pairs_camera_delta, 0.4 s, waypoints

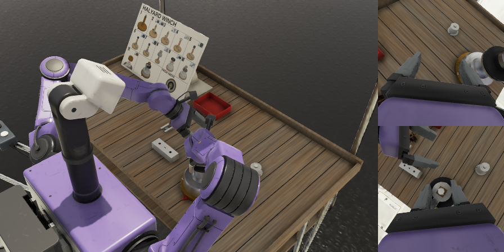R 46 87 1287, 6 17 98, 99 7 -7, 47. L 47 28 1421, 71 60 36, -17 65 -74, 94. Base. Camera 1070, 1 -75 -66

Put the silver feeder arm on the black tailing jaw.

R: position x=+0 y=+0 z=+0 rotation rx=+0.1 ry=-0.3 rz=-0.3 grip=+16 | L: position x=+0 y=+0 z=+0 | base forward=+0 left=+0 turn_left=+0.0
